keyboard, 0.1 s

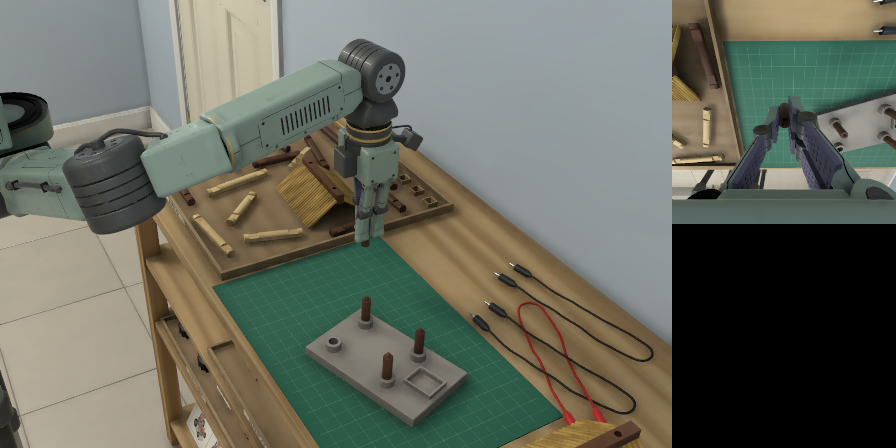R 52 670 985, 1 100 0, 47 0 -88, 10. Base. Camera 779, 1 56 83, 100 -1 0

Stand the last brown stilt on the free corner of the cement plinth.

> a6 r1 s23 x10
